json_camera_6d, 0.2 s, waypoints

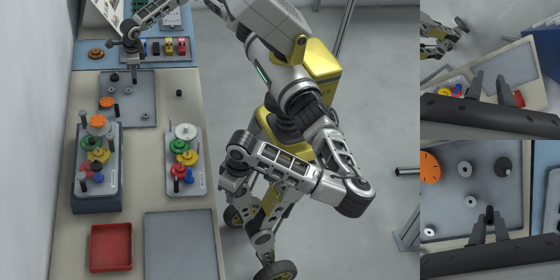R -293 -258 1977, -5 65 76, -15 -76 64, 17. L 65 150 1380, -5 65 75, -54 62 -57, 26. Base. Camera 2261, 5 -65 -76
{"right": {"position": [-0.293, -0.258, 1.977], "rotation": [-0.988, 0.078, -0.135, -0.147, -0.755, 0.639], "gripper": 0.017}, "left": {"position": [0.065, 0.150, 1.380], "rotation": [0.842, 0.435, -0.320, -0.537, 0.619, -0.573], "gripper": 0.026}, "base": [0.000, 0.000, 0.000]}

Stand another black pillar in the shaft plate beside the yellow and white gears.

{"right": {"position": [-0.273, -0.249, 1.947], "rotation": [-0.991, 0.058, -0.118, -0.121, -0.757, 0.642], "gripper": 0.000}, "left": {"position": [0.064, 0.150, 1.380], "rotation": [0.842, 0.435, -0.320, -0.537, 0.619, -0.573], "gripper": 0.026}, "base": [0.000, 0.000, 0.000]}
